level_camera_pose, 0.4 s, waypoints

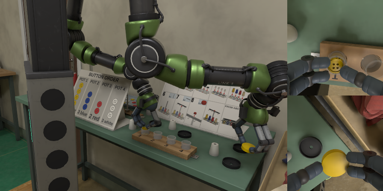R 331 336 638, 2 100 -4, 30 -4 -95, 33, tips 0 -26 129, 12 24 131, -12 24 131. L 18 387 882, -4 100 3, 79 5 -60, 13, tips 0 15 128, 12 -15 130, -12 -14 131. Base. Camera 429, 1 27 96, 100 -3 0
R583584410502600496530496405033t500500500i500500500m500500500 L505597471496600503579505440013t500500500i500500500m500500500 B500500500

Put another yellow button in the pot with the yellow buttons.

R583584410502600496530496405018t500504499i500496498m500495498 L505595472496600503580505440022t500505501i500496500m500495500
